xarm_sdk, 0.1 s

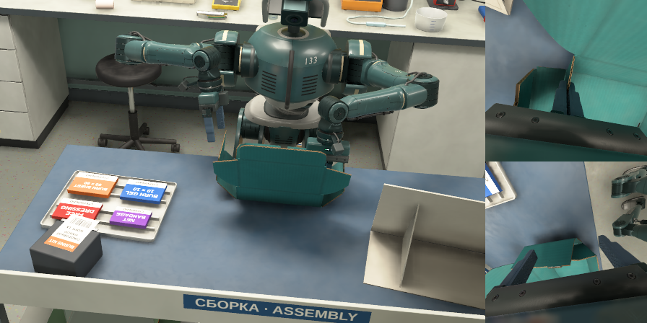R 396 -198 123, 23 16 -96, -97 11 -22, 110. L 524 112 65, 21 -1 -98, -3 -100 0, 2. Base. Camera 1802 -17 1013, -82 -6 -57, -10 99 3
right.set_servo_cartesian([395.9, -198.1, 122.6, -167.2, 10.6, -94.0])
right.set_gripper_position(848)
left.set_servo_cartesian([524.2, 112.1, 65.3, 179.8, -12.3, -1.6])
left.set_gripper_position(16)
base.move(0.0, 0.0, 0.0)

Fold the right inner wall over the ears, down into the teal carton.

right.set_servo_cartesian([395.9, -198.2, 89.6, -167.1, 10.7, -93.5])
left.set_servo_cartesian([524.2, 111.9, 62.3, 180.5, -12.4, -1.2])
left.set_gripper_position(1)
base.move(0.1, 0.0, 0.0)
